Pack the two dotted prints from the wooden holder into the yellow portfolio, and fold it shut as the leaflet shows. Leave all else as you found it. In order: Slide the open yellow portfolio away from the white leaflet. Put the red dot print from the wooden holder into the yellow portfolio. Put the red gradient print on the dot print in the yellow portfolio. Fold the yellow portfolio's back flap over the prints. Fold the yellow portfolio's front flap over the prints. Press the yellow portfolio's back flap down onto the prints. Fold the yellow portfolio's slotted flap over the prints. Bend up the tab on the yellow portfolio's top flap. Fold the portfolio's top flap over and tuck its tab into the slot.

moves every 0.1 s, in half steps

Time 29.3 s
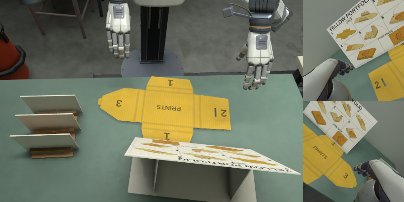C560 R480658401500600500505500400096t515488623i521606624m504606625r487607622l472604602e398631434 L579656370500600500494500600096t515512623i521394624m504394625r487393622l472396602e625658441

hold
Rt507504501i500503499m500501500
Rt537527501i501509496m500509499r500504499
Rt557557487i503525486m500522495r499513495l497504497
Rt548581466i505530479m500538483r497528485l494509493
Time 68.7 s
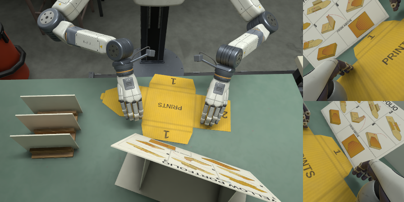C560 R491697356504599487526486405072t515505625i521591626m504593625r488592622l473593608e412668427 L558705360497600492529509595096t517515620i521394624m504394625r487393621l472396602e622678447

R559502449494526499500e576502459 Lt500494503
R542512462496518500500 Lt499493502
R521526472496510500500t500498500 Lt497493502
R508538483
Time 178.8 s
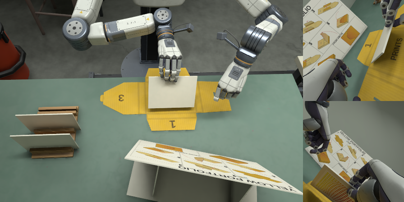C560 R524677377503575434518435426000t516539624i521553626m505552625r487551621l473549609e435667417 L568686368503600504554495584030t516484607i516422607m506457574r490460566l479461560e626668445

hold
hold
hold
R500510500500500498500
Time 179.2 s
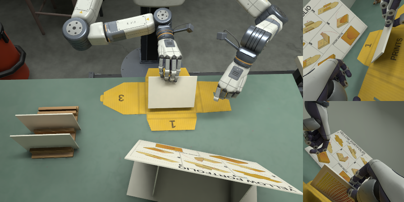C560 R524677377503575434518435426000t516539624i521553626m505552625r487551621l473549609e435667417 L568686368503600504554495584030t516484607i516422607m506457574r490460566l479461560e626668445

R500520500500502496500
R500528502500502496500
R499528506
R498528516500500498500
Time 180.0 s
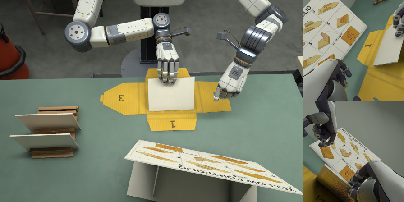C560 R523686382505575434516435426000t516538624i521553626m505552625r487550621l473548609e434673419 L568686368503600504554495584030t516484607i516422607m506457574r490460566l479461560e626668446

R500506504t500499500i500501500m500501500r500501500l500501500
R500500500t500498500i500504500m500504500r500504500l500504500
Rt500496499i500507500m500506500r500506500l500505500
Rt500494499i500509499m500507500r500509500l499511500
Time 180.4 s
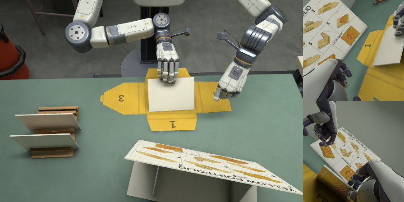C560 R523687382504576435516435426008t516534624i522558626m505557625r487555621l473553609e434673419 L568686368503600504554495584030t516484607i516422607m506457574r490460566l479461560e626668446

Rt499495500i500506499m500505500r500508500l500511500
Ri500502500l500508500
R502502500t500496500i500503500m500505500r500506500l500508500
R502512504502500500500t500497500
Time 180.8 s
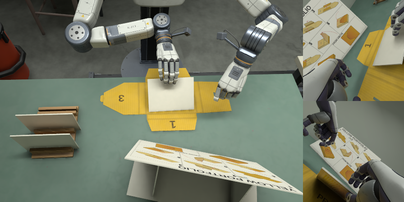C560 R523687382504576435516435426020t515528624i522563625m505563625r487564621l473565609e434673419 L568686368503600504554495584030t516484607i516422607m506457574r490460566l479461560e626668446

R503522510508500501500t500495500i499506500m499506500r500506500l500507500
R503534514514500501500
R502542516518500500500t500494500i500506500m500506500r500506500l500506500e503516506
R501544512526502500500e502512504
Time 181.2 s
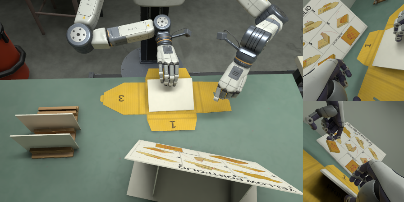C560 R524694385504582442516443420032t515522624i521570625m504569625r487570621l473572609e435676421 L568686368503600504554495584030t516484607i516422607m506457574r490460566l479461560e626668445

R499542508532500501500t500495500i500505500m500506500r500505500l500505500e502508504
R500534502536500503500e502504502
R500524500534500503500t500496500i500504500m500504500r500504500l500504500e502498498
R502512504528500501500i500502500l500502500e504498498
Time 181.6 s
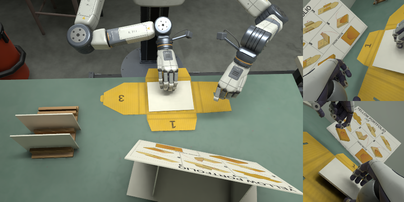C560 R524701386502593463516463408043t515517624i521575625m504575625r487575621l473577609e435677421 L568686368503600504554495584030t516484607i516422607m506457574r490460566l479461560e626668446

R501502512518500500500
R500492522510500501500t500501500
R499480528t500502500
R500456522
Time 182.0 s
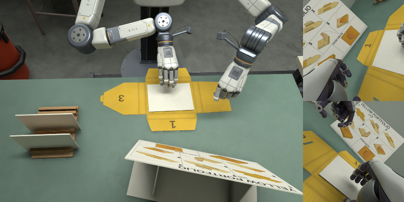C560 R524699391502595469516469406043t515518624i521575625m504576625r487576621l473578609e436677421 L568686368503600504554495584030t516484607i516422607m506457574r490460566l479461560e626668446

R499438512
R500440504
R500458502e507476489
R500478502
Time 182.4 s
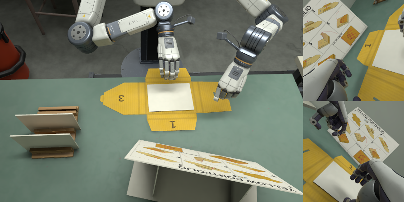C560 R524688392502595469516469406042t515518624i521575625m504576625r487576621l473578609e438672418 L568686368503600504554495584030t516484607i516422607m506457574r490460566l479461560e626668446

R500492502
hold
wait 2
R500486500t500505500i500495500m500491500r500495500l500494500
R498472498
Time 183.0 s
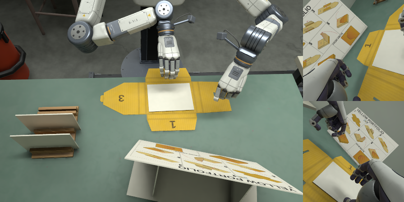C560 R523687392502595469516469406039t515519624i521574625m504573625r487575621l473576609e439671418 L568686368503600504554495584030t516484607i516422607m506457574r490460566l479461560e626668446

R489458489502500500500i500495500m500496500r500495500l500494500
R474456475504500500500t500503500i500495500m500498500r500495500l500496500
R448458453506502499500t500503500r500496500
R428466435510504499500t500504500e435472510
